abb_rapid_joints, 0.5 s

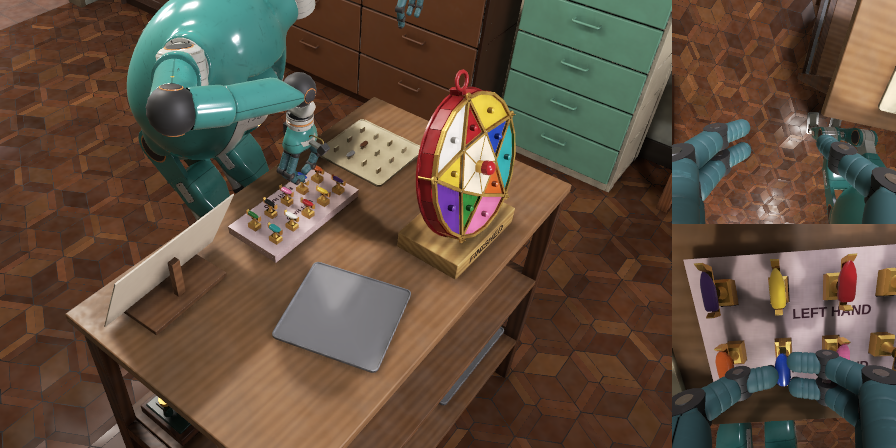R joints 130 84 -96 135 -79 75 -4, 383 -203 65, 0 0 -100, -17 -98 0, 7, tips 0 -13 130, 12 10 131, -12 11 131. L joints 111 115 -57 121 -62 102 -50, 362 379 211, 0 -1 -100, 2 -100 1, 60, tips 0 39 145, 12 -38 146, -12 -38 146. Torso joints 365. Base. Camera 1063 -1255 1090, -35 64 -68, 87 50 2
T_ROB_R: MoveAbsJ [129.7,83.7,-96.4,134.9,-79.3,75.2,-4.3], vmax, fine, tool0;
T_ROB_R: g_MoveTo 6.8;
T_ROB_R: Set_thumb [0.0,-13.2,129.7];
T_ROB_R: Set_index [11.5,10.5,130.8];
T_ROB_R: Set_middle [-11.5,10.9,130.5];
T_ROB_L: MoveAbsJ [110.6,114.7,-57.1,121.3,-61.8,102.3,-49.9], vmax, fine, tool0;
T_ROB_L: g_MoveTo 59.6;
T_ROB_L: Set_thumb [0.0,38.6,145.4];
T_ROB_L: Set_index [11.5,-38.4,146.4];
T_ROB_L: Set_middle [-11.5,-38.0,146.2];
Set_torso [365.3];
Set_base [0.0,0.0,0.0];

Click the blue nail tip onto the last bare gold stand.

T_ROB_R: MoveAbsJ [128.3,83.4,-96.9,135.1,-81.1,74.2,-3.8], vmax, fine, tool0;
T_ROB_R: g_MoveTo 0.0;
T_ROB_R: Set_thumb [0.0,-10.4,128.0];
T_ROB_R: Set_index [11.5,8.0,129.3];
T_ROB_R: Set_middle [-11.5,8.8,129.6];
T_ROB_L: g_MoveTo 60.0;
T_ROB_L: Set_thumb [0.0,39.3,145.3];
T_ROB_L: Set_index [11.5,-38.3,146.4];
T_ROB_L: Set_middle [-11.5,-38.7,146.3];
